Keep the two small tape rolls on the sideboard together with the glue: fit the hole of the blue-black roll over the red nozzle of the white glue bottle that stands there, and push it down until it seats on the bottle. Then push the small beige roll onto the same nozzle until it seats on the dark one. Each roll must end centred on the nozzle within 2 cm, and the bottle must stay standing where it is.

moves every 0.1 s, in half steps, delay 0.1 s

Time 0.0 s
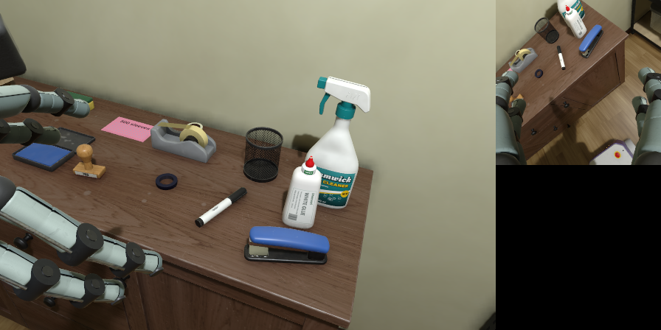C538 R479552300542568560554535423126t518426647i518574647m482574647r482426647e372494275

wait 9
R499500503
R499500513t500506500i500494500m500494500r500506500
R498502531497498499500t500512500i500489500m500489500r500511500
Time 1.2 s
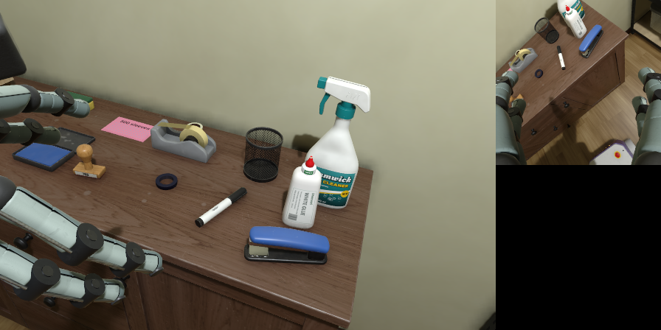C538 R479552300542568560554535423126t518426647i518574647m482574647r482426647e372494275

R495506556496494500500t500511500i500489500m500489500r500511500
R493512577494494500500t500509499i500489499m500489499r500510499
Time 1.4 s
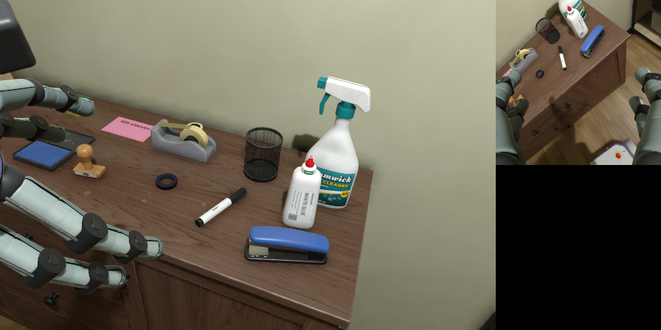C538 R479552304542569560554534423119t518432647i518568647m482568647r482432647e371494275

R493520592491492499500t500506500i500489500m500489500r500511500
R492526596488490498500t500505500i500489500m500489500r500511500
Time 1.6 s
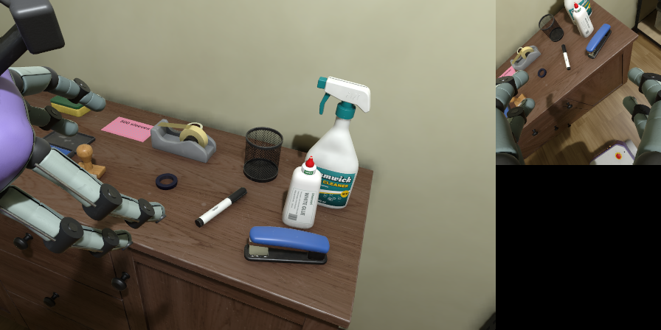C538 R478553312540570559556532424106t518439647i518561647m482561647r482439647e371494275

R492532596489490500500t500505500i500488500m500488500r500512500
R492534596489490500500t500507500i500489498m500489498r500511498
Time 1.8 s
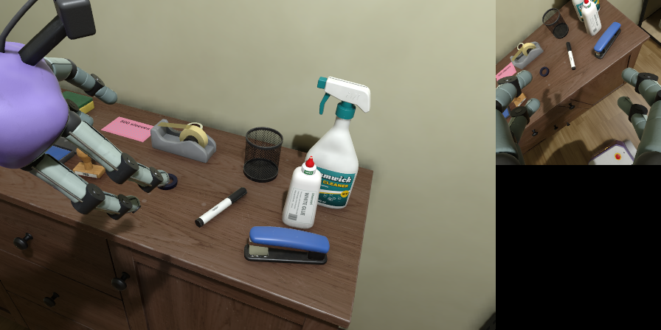C538 R477556323538573557559529425095t518443647i518554647m482554647r482446647e373494276

R492538596488488498500t500508500i500489493m500489493r500511493
R494542594488488498500t500508500i500488488m500488488r500512488
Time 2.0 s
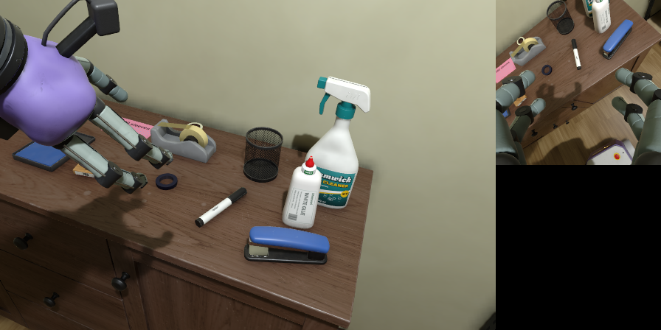C538 R476561334535575555562526426084t518446647i518547646m482547646r482453646e377493276

R493544592488488498500t500509497i500495493m500495493r500505493
R492546590487488499500t500509494i500497494m500497494r500504494
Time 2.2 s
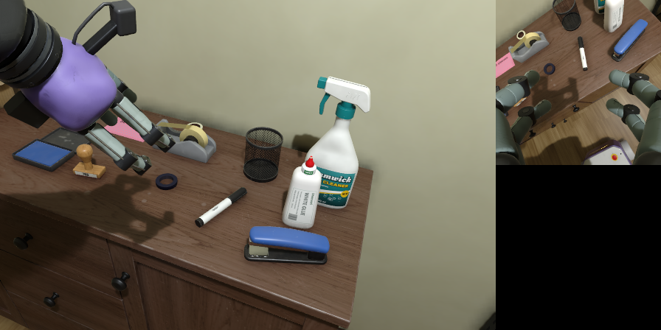C538 R476565345533578553565522428071t518452647i518538640m482538640r482461640e383493277

R494550589487488499500t500509491
R496554588487488499500
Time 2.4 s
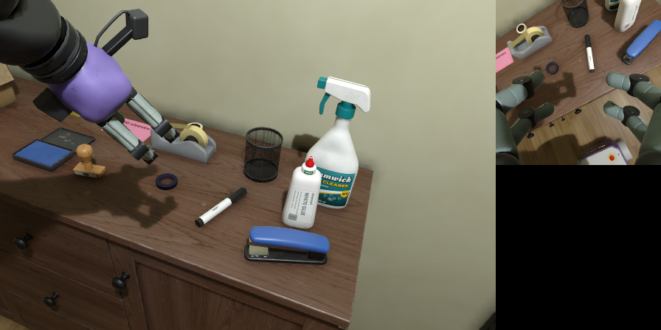C538 R475569352531580551568519429064t518456645i518536637m482536637r482464637e391492279

R492556586487486499500t500504494
R492558584488486498500t500503501i500495499m500495499r500505499
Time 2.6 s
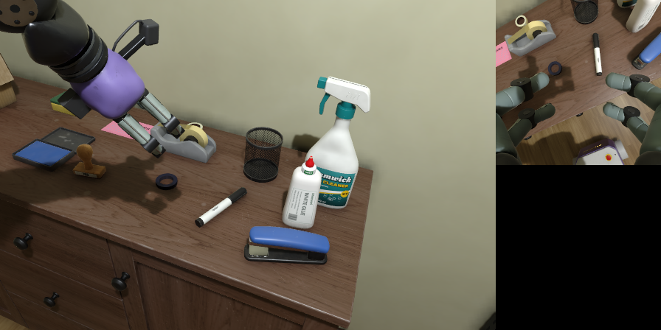C538 R475576362529583548571515432057t518462639i518535635m482535635r482465635e401493282

R493562581488488498500t500499501i500499500m500499500r500499500
R494566578488490498500t500501499i500499500m500499500r500501500
